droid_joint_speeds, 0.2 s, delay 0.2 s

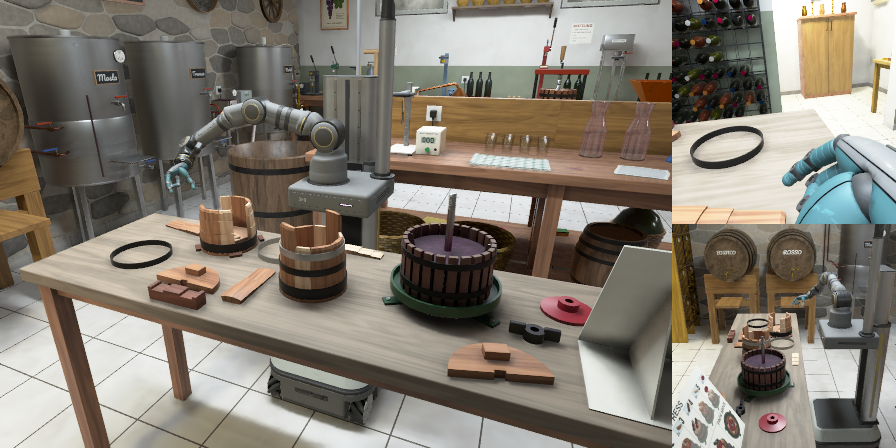R joints 83 67 0 56 59 83 -61, 294 -442 106, 36 68 -64, 89 -45 3, 44, tips 13 0 104, 12 78 105, 6 37 62. Torso joints 538. Base. Camera 1378 585 514, -86 -36 -36, -39 92 0

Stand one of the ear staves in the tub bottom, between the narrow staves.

[-0.21, 0.03, -0.02, 0.04, -0.22, -0.06, -0.33, 0.45, 0.000, 0.000, 0.000, 0.000, 0.000, 0.000, 0.000, 0.000, 0.000, 0.000, 0.000, 0.000, 0.00]
